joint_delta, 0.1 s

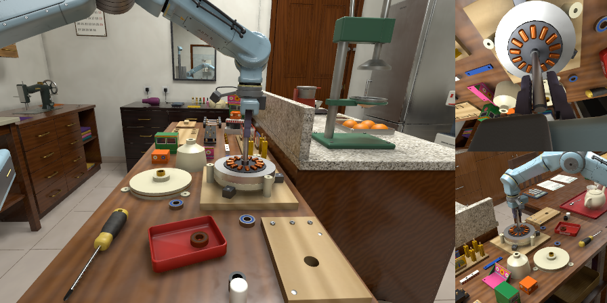R joints 1 58 -13 61 -8 74 2, 720 -75 168, -1 1 -100, -59 -81 0, 22. Torso joints 583. Base. Camera 323 -576 312, 53 79 -31, 84 -55 2

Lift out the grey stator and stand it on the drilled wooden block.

R501498500505501496500497 B500500500
